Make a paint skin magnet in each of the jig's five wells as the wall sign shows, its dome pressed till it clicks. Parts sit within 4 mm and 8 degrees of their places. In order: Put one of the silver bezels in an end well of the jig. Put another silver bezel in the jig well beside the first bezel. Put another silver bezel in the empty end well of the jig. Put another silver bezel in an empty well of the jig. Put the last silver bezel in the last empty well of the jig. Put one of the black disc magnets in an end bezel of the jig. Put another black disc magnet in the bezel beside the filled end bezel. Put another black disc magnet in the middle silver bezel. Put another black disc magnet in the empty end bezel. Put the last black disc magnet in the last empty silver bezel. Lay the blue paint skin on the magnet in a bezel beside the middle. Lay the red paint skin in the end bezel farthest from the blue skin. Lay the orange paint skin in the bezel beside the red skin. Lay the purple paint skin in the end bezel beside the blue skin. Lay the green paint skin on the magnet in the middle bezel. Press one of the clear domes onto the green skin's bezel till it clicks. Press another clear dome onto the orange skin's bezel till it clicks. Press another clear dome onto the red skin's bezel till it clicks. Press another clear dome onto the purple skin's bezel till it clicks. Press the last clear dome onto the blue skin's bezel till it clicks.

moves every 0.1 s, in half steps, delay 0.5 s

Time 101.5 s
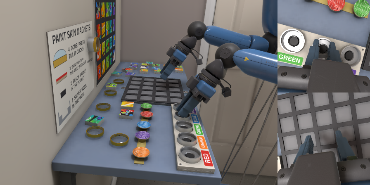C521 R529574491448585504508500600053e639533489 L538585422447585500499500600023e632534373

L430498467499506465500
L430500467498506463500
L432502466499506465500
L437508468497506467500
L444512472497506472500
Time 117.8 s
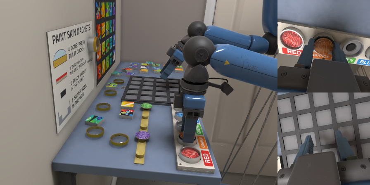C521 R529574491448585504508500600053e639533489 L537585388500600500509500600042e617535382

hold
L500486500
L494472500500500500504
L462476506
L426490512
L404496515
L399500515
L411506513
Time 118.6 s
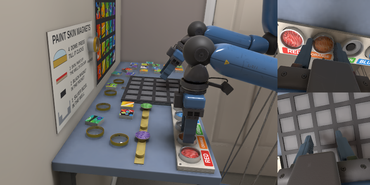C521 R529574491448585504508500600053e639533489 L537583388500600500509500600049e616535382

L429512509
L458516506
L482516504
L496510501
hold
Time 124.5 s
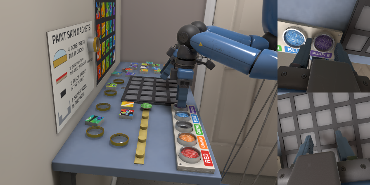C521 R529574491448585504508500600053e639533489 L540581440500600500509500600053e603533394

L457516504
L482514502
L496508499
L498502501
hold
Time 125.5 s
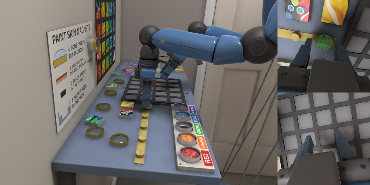C521 R529574491448585504508500600053e639533489 L511584442500600500509500600053e581523404

L500510500
L500506500
L500502500
hold
L502500499500500500487
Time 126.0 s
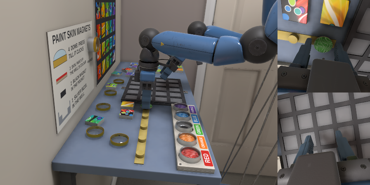C521 R529574491448585504508500600053e639533489 L511588443500600500509500600053e581523404

hold
hold
hold
L500496500
L501486497
L506474492500500500497
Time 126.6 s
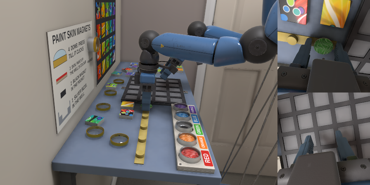C521 R529574491448585504508500600053e639533489 L511589443500600500509500600048e581523404

L523468467
L540470438
L553482419
L561494410
L561500410
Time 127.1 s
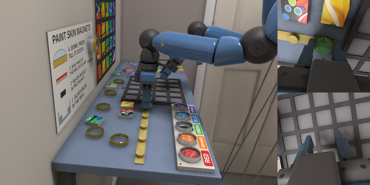C521 R529574491448585504508500600053e639533489 L511587442500600500509500600042e581523404

L557502413
L551502424
L542502437
L530504456
L517504475
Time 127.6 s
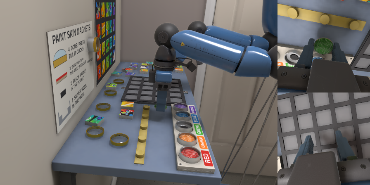C521 R529574491448585504508500600053e639533489 L526581421500600500509500600042e599532390

L507502489
hold
hold
hold
L508502499
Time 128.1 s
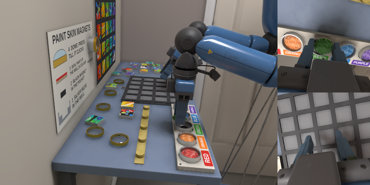C521 R529574491448585504508500600053e639533489 L536582406500600500509500600042e612535384

L514504497
L514508497
L510512499
L504512501
L502508499500500500507
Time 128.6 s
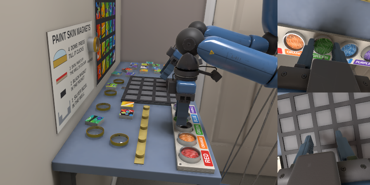C521 R529574491448585504508500600053e639533489 L536582406500600500509500600042e613535384

L500504500
hold
hold
hold
hold
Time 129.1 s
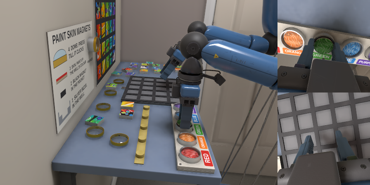C521 R529574491448585504508500600053e639533489 L539585405500600500509500600042e615535383

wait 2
L498486501
L491472505501500502514
L464462518500500506500
L437460532501500510500
L419474542502500512500
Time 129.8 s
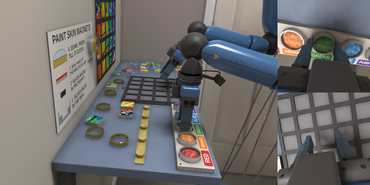C521 R529574491448585504508500600053e639533489 L539585405500600500509500600049e615535383

L408492548501500515500
L405498549501500516500
L405498549502500518500
L404498547502500518500
L405498549501500516500
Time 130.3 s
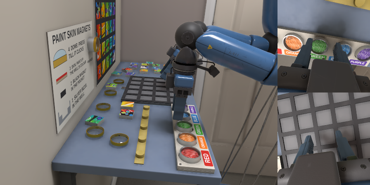C521 R529574491448585505509500600053e639533489 L529577410494600501509500600063e605534387

L405500549501500516500
L405500549501500516500
L406500548504500518500
L408502548504500518500
L422512539501500515500
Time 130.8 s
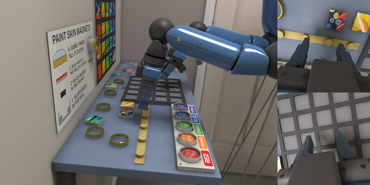C521 R529574491448585505509500600053e639533489 L502576424479598501509500600063e586527395

L440520529501500510500
L466524518503500508500
L485522507
L498514501
hold
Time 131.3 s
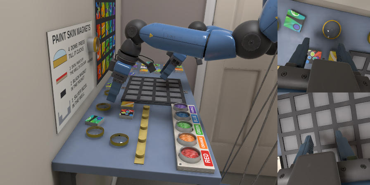C521 R529574491448585505509500600053e639533489 L476577437465594503508500600063e569515404

hold
hold
L500508500
L500518500
L500524500
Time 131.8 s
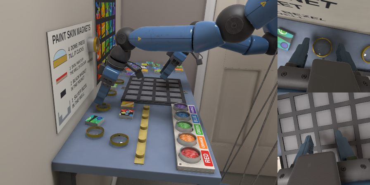C521 R529574491448585504508500600053e639533489 L470582440461592504508500600063e564511407

L500526500
L500520500
L500510500
L502504499
hold
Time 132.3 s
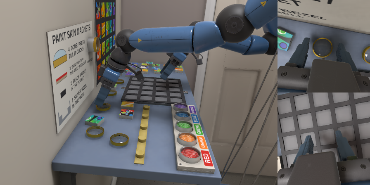C521 R529574491448585504508500600053e639533489 L470585440461592504508500600063e563510407

hold
L500500500498500501477
hold
hold
hold
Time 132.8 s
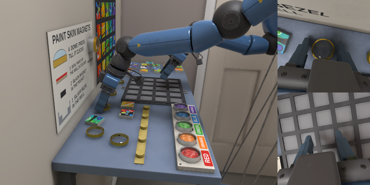C521 R529574491448585504508500600053e639533489 L470589440461592504508500600063e562508407

hold
hold
L500496500
L502484499
L504468499
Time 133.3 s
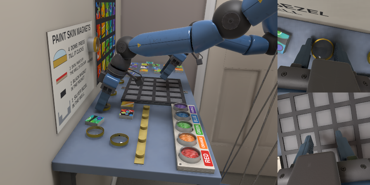C521 R529574491448585504508500600053e639533489 L470589440461592503508500600050e562508408

L518452492
L534438482
L558448470
L581470458
L595490449
L596498447
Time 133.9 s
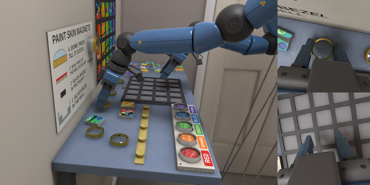C521 R529574491448585504508500600053e639533489 L472582439461592503509500600050e566513406

L597502449
L599502448
L599502448
L597502449
L597502449
